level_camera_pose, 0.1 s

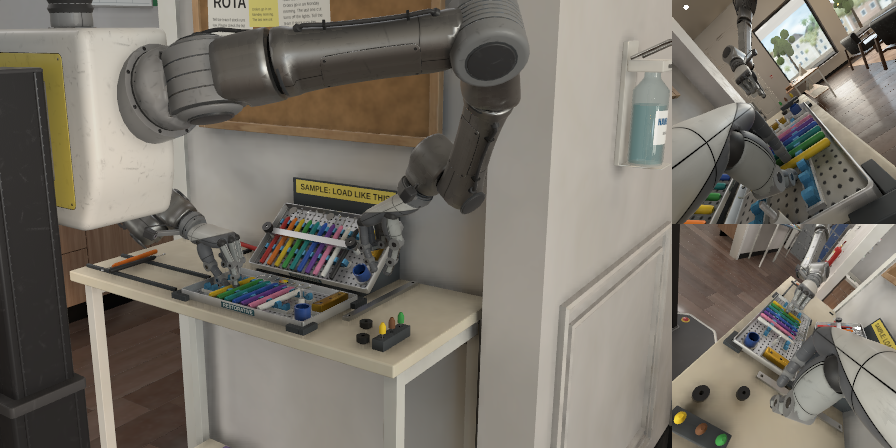R 75 429 1345, 0 100 0, -80 0 60, 6, tips 16 33 134, 18 62 135, 7 48 68, -11 46 60. L -228 519 1524, 37 89 -26, -72 45 53, 4, tips 16 -36 134, 17 -63 136, 7 -49 68, -11 -47 60. Camera 545, 0 25 97, 100 1 0
R519607586500600500420500560006t500500500i500500500m500500500r500500500 L443630631537589474428545553004t500500500i500500500m500500500r500500500

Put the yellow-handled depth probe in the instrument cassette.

R519607586500600500420500560005 L443628631537589474428545553003i500502499r500501500
